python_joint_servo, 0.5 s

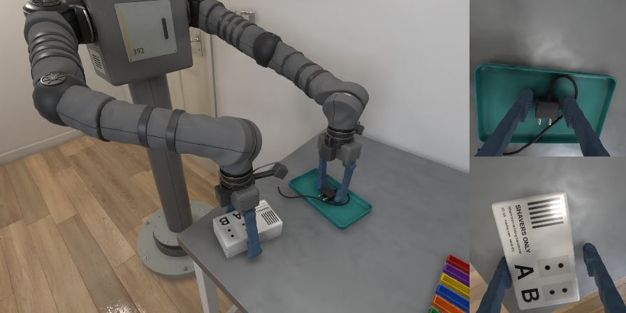R joints 75 18 -85 57 -131 95 -63, 672 -134 30, 4 4 -100, 96 -29 3, 106. L joints 74 5 -73 27 -139 91 71, 741 148 24, 11 -3 -99, 97 -23 12, 46. Camera 934 -385 511, -60 54 -59, 68 74 -2
right.servo_j([1.311, 0.322, -1.477, 1.000, -2.280, 1.663, -1.095])
right.gripper.move(0.106)
left.servo_j([1.294, 0.093, -1.275, 0.478, -2.417, 1.588, 1.240])
left.gripper.move(0.046)

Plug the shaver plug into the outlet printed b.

right.servo_j([1.290, 0.304, -1.477, 0.963, -2.278, 1.634, -1.101])
right.gripper.move(0.066)
left.servo_j([1.294, 0.082, -1.272, 0.453, -2.413, 1.578, 1.229])
left.gripper.move(0.006)
